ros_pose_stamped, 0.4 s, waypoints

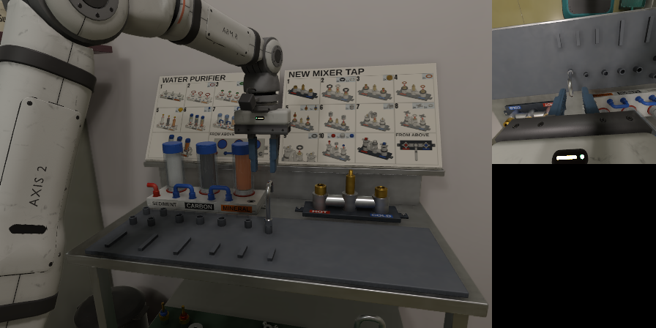R 555 -142 161, 1 1 -100, -6 100 1, 30. Camera -92 -338 343, 91 33 -25, 33 -94 -4
pose: {position: {x: 0.5548, y: -0.1418, z: 0.1606}, orientation: {x: -0.030, y: 1.000, z: 0.003, w: 0.005}}
gripper: {position: 0.0300}

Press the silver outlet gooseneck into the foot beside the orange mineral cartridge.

pose: {position: {x: 0.5517, y: -0.1524, z: 0.1466}, orientation: {x: -0.055, y: 0.998, z: -0.001, w: -0.005}}
